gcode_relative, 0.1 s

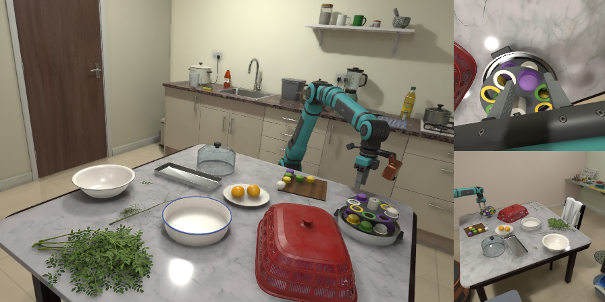R 642 519 160, 0 0 -100, -98 18 0, 48. Base. Camera 1876 662 654, -79 -51 -34, -57 82 9

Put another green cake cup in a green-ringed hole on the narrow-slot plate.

G91 G1 X-10.2 Y-20.8 Z-0.7 A0.0 B0.0 C-0.2 S47.8
